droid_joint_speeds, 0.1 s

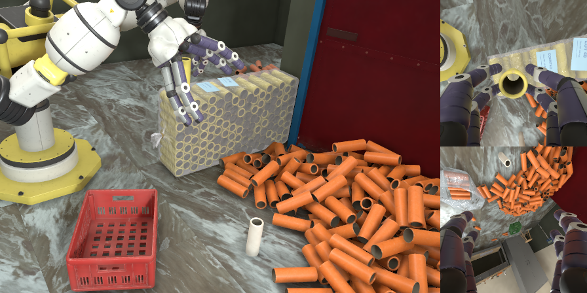R joints 106 9 -40 68 52 -92 -41, 1072 -59 773, 58 35 -73, -3 91 41, 202, tips 29 -117 235, 29 116 235, -29 116 235, -29 -116 235. L joints 154 60 -123 118 -63 105 106, 550 500 569, -26 18 -95, 57 82 0, 58, tips 30 42 235, 29 -42 235, -29 -41 235, -29 42 235. Torso joints 97. Camera 1622 -927 1186, -44 75 -50, 84 54 8

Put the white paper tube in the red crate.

[0.00, 0.01, 0.01, 0.02, 0.00, -0.01, 0.01, 0.00, 0.000, 0.000, 0.000, 0.000, 0.000, 0.000, 0.000, 0.000, 0.000, 0.000, 0.000, 0.000, 0.12, -0.09, 0.15, -0.15, 0.20, 0.21, -0.01, 0.67, 0.000, 0.060, -0.001, 0.000, -0.061, -0.001, 0.000, -0.062, -0.001, 0.000, 0.049, 0.005, 0.000]
